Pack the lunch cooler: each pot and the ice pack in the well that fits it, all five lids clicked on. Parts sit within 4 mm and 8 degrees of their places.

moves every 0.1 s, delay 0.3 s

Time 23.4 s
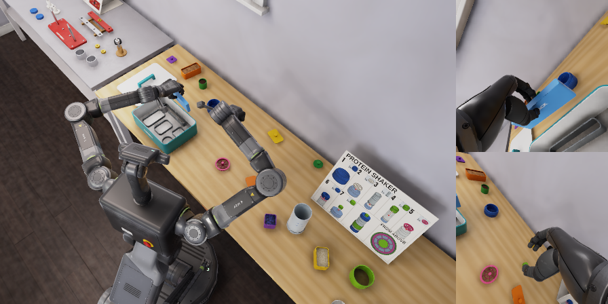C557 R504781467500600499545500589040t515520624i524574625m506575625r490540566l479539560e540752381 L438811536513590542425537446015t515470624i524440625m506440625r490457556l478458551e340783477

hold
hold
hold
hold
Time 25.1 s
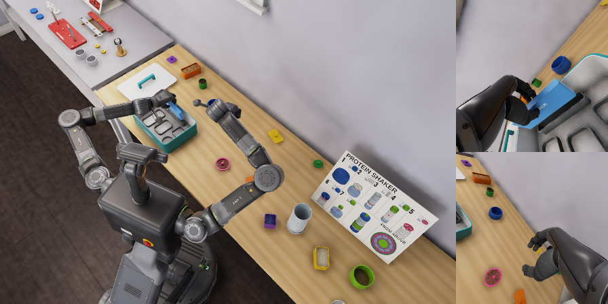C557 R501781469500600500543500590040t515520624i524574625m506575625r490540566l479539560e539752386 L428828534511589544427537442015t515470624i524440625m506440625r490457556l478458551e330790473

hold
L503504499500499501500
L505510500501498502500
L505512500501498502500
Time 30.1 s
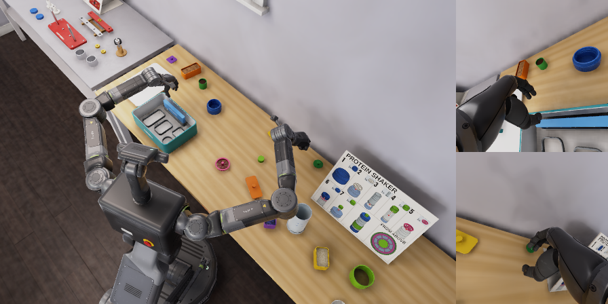C557 R589824462507600503594493533040t515520624i524574625m506575625r490540566l479539560e554779374 L428824552500600500455500411040t515481624i524425625m507426625r490460566l478461559e353782483

R536533498500510498500
R524528499501507498500
R511520499
R503510499501501499500
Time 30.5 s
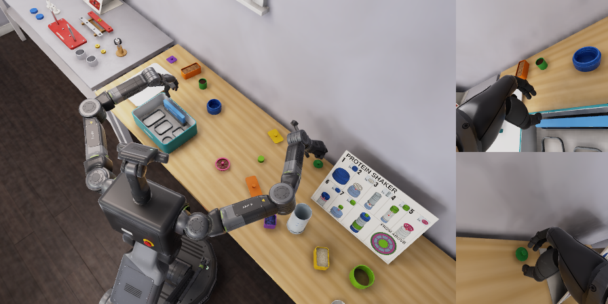C557 R610838461509600501598491515040t515520624i524574625m506575625r490540566l479539560e553785383 L428824552500600501455501411040t515481624i524425625m507426625r490460566l478461559e353782483

hold
R499499500
hold
hold
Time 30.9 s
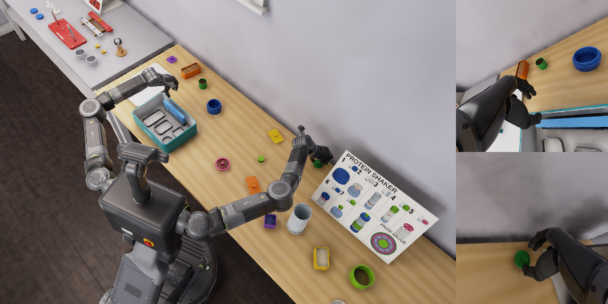C557 R615846460510599501599490510040t515520624i524574625m506575625r490540566l479539560e552788385 L428824552500600500455500411040t515481624i524425625m507426625r490460566l478461559e353782483

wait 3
R498498500 L498499499
hold
R498498500 L498499499
hold
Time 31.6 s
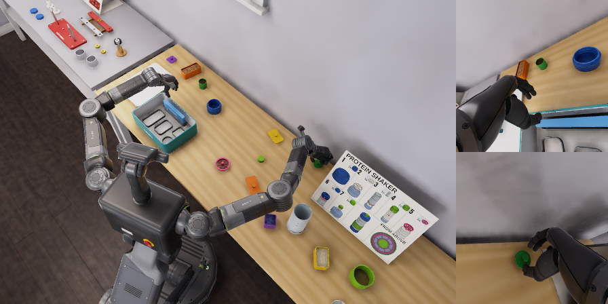C557 R615846461510599502599490510040t515520624i524574625m506575625r490540566l479539560e552788385 L428824552500600500455500411040t515481624i524425625m507426625r490460566l478461559e353782483

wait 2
R501504499t500505500i500495500m500495500
R502511499499500500500
R502514499i500495500m500495500
R501511499t500504500i500495500m500495500
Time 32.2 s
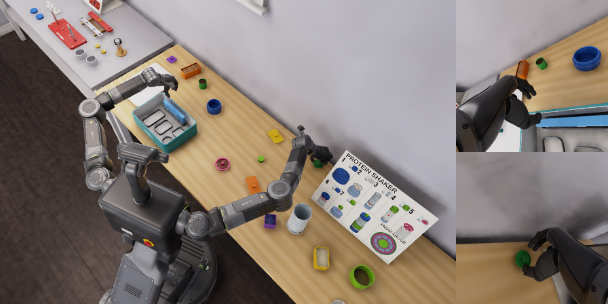C557 R615846461510599502599490510040t515520624i524574625m506575625r490540566l479539560e552788385 L428824552500600500455500411040t515481624i524425625m507426625r490460566l478461559e353782483

R500506499i500495500m500495500
Rt500503500i500495500m500495500
Rt500504500i500495500m500495500
Ri500495500m500495500
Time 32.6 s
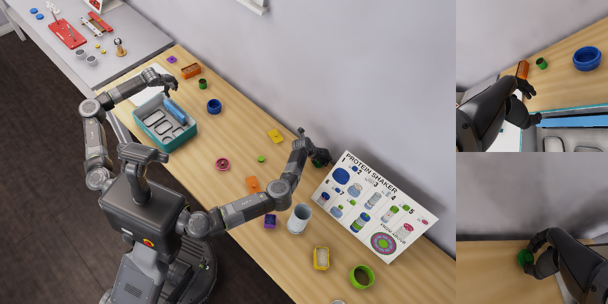C557 R616851461510599501599490510029t515525624i524568625m506569625r490540566l479539560e552791387 L428824552500600500455500411040t515481624i524425625m507426625r490460566l478461559e353783483

Rt500504500i500495500m500495500
Rt500505500i500495500m500495500
Rt500505500i500494500m500498500
Rt500505500i500494500m501500500
